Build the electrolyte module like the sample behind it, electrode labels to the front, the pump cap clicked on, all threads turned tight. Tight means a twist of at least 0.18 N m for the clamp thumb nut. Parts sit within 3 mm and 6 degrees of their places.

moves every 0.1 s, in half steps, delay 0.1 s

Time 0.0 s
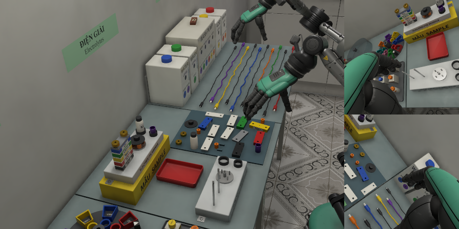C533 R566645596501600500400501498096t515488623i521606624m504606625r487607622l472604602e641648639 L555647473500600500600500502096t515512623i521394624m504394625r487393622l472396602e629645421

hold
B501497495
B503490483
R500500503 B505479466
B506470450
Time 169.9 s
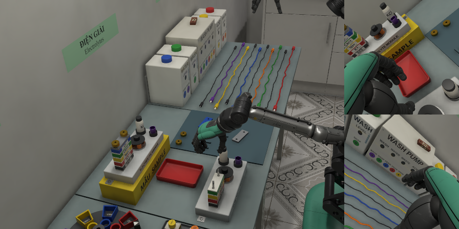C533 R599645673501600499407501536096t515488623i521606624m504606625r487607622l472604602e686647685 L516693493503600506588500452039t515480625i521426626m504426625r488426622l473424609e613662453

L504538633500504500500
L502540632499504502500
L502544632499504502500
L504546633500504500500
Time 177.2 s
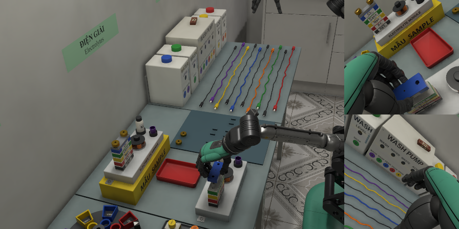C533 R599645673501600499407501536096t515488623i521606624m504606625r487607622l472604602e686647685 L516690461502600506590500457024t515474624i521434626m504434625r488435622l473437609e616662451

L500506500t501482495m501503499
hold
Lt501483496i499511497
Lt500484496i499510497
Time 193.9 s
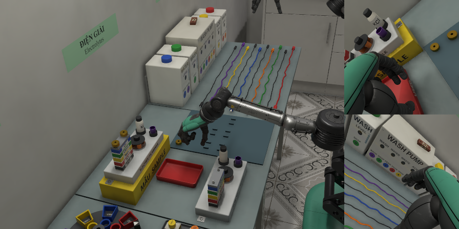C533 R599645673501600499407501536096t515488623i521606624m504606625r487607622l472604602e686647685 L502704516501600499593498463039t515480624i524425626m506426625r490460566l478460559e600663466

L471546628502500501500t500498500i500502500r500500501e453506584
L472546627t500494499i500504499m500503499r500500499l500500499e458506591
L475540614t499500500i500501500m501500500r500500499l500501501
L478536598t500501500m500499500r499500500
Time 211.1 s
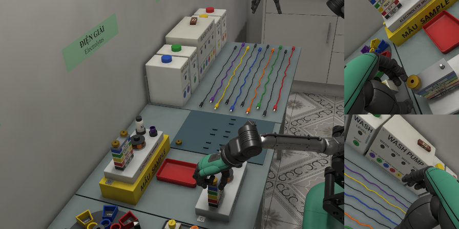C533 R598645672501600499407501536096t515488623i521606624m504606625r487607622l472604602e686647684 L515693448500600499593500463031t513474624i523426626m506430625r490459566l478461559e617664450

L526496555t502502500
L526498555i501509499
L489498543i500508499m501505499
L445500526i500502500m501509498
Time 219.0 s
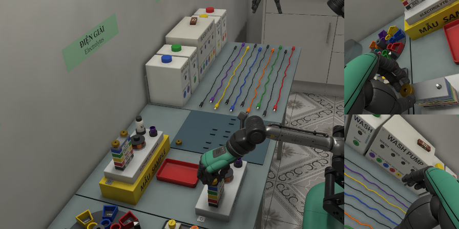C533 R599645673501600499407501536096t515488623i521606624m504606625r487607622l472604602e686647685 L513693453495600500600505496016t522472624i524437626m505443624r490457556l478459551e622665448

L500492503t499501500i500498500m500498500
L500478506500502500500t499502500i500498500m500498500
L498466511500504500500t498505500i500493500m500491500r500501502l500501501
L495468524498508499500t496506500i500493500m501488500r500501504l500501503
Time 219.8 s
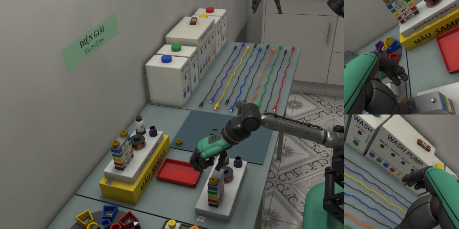C533 R599645673501600499407501536096t515488623i521606624m504606625r487607622l472604602e686647685 L511687462495600498599505486035t517479624i524428626m506429625r490459561l479461556e617664450

L467536623492532501500t499500500r500500502
L466540627490534502500r500500502l501501503
L466540627490534502500l500500502e448500550
L468540626492534503500r500501501l500500502
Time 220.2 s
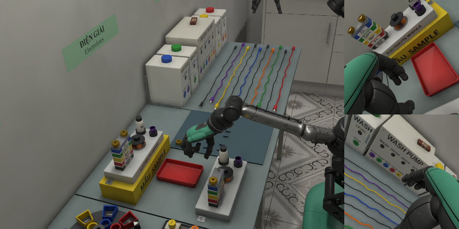C533 R599645673501600499407501536096t515488623i521606624m504606625r487607622l472604602e686647685 L504694487494600493593503464035t515478624i524428626m506429626r490459564l478461558e607665458

L468538626492534503500r500501501
L468542626492534503500l501500500
L468540626493534505500
L469544624493532505500
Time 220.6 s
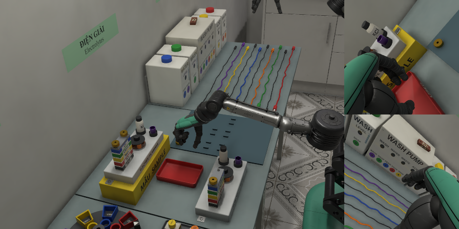C533 R599645673501600499407501536096t515488623i521606624m504606625r487607622l472604602e686647685 L495703516490599488580501440035t515479624i524428626m506429626r490460566l479461560e594667475

L471544615493530505500
L476550598493526505500
L481550576496520505500e479514569
L487544552497514503500e489510552
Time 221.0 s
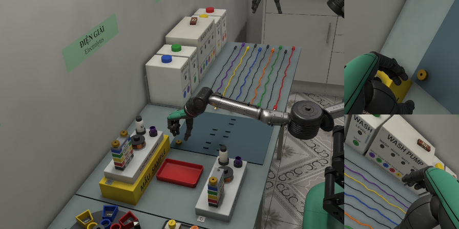C533 R599645673501600499407501536096t515488623i521606624m504606625r487607622l472604602e686647685 L490712536486598486567499426035t515479624i524428626m506429626r490460566l479461559e588669490

L491528532499510504500
L495514514
L499504504
hold
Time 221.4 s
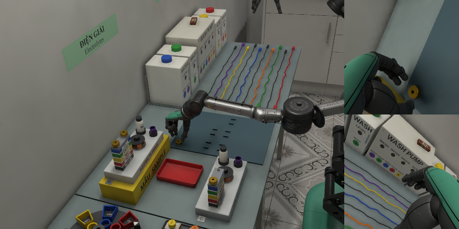C533 R599645673501600499407501536096t515488623i521606624m504606625r487607622l472604602e686647685 L487718544482597486561499421035t515479624i524428626m506429626r490460566l479461559e586671498

hold
hold
Re492512501 L500502500e495512493
L500512500
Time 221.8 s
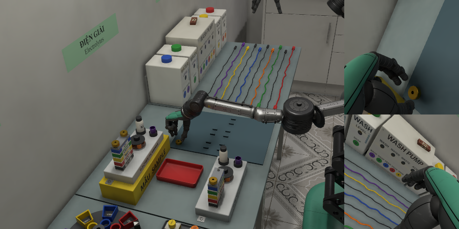C533 R599645673501600499407501536096t515488623i521606624m504606625r487607622l472604602e687647685 L487718544482597486561500421035t515479624i524428626m506429626r490460566l479461559e586671497

L501526498
L498520499
L503524497
L503514500
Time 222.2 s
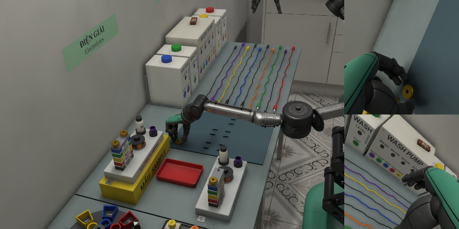C533 R599645673501600499407501536096t515488623i521606624m504606625r487607622l472604602e685648685 L487723544482597486561500421035t515479624i524428626m506429626r490460566l479461559e585674496

hold
hold
hold
Lt500498500i500504500m500504500
Lt500496500i500506500m500506500
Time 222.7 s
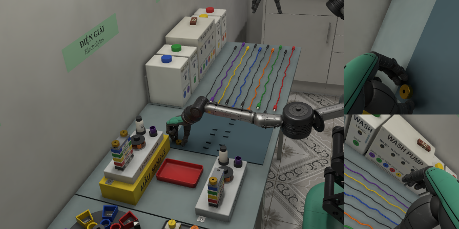C533 R599645673501600499407501536096t515488623i521606624m504606625r487607622l472604602e685648685 L488724544482597486561500421035t515479624i524429626m506429626r490460566l479461559e586675496

Li500506500m500506500
Lt499496501i500506500m500505500
Lt499496501
Lt500496500
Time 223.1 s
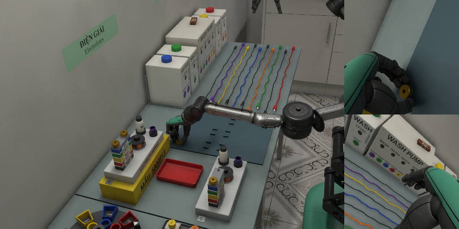C533 R599645673501600499407501536096t515488623i521606624m504606625r487607622l472604602e685648685 L488724544482597486561500421024t515475624i524435626m506435626r490460566l479461559e586675496

Li499503499m500503499
Lt501492498i499505499m500505498r500499498l500500499
L498498499t501488496i499507498m499507497r500500497l500500497
L501482496500496500500i499506498l501500497
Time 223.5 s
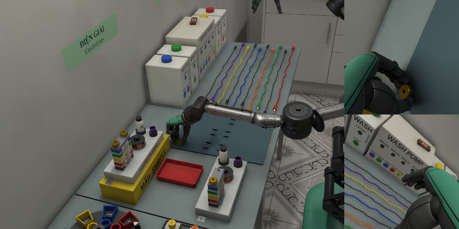C533 R599645673501600499407501536096t515488623i521606624m504606625r487607622l472604602e685648685 L488724544482597486561500421020t515473625i524437625m507437626r490460566l479461559e586675496

L505466488500492500500t501488497i499506498m500507498r500500497
L512454471500482500500t500491498i499505499m500506498r500500497l501499498
L519452450500472500500t500490498l500500498
L529452424500456500500t500489498r500500497l500500498
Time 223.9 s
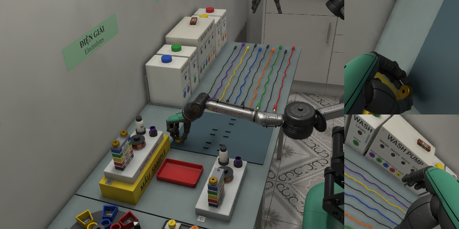C533 R599645673501600499407501536096t515488623i521606624m504606625r487607622l472604602e685648685 L489718540484597484568500427019t515472624i524438625m506438625r490460561l479460556e587672489

L536452404500444500500t501488497i499505498m500506498l500500498
L542450391500436500500t501489497r500499497l500499498
L545450388501434498500t501491498i500504499m500505499l500499498e538472429
L543448386501432498500t500493498m500504498
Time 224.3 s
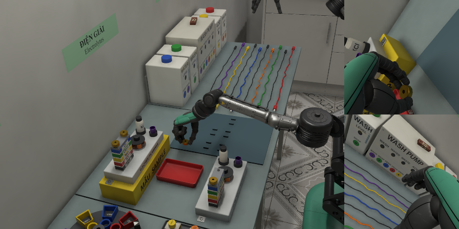C533 R599645673501600499407501536096t515488623i521606624m504606625r487607622l472604602e685648685 L496709523489597480589500454019t515472624i524438625m506437626r490460559l479460553e593668475

L540448387498432499500i500503499r499498499l500499499
L540448387498432499500t500494499i499503499m500504498r499498500l500499500
L543450386498434499500t500494499r500499501l500500501
L544450385500434497500t501490498i499504499m500505498
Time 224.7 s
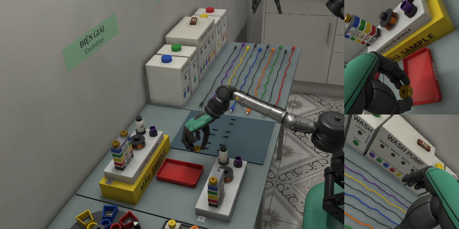C533 R599645673501600499407501536096t515488623i521606624m504606625r487607622l472604602e685648685 L505699500499597478600501500020t515473624i524438625m507437625r490458557l478459552e601665464

L542452388500434497500t501488497r500500499
L537464400498440499500t501489497l500499499
L531478416498450499500t501490498r500499498
L524490436500462497500t501491498r500499499
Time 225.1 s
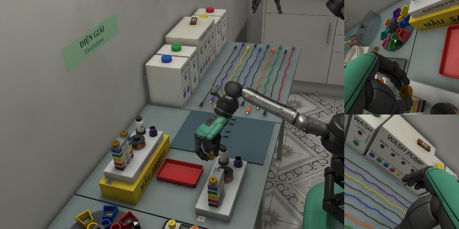C533 R599645673501600499407501536096t515488623i521606624m504606625r487607622l472604602e685648685 L515689475510598480588501548019t515472624i524438625m507437625r490458557l478459552e607663459

L515498455500474497500
L508502478498486499500t500493498i499503499m499505499
L504500493t500494499m499504499r500501501l501501501
Lr500501502
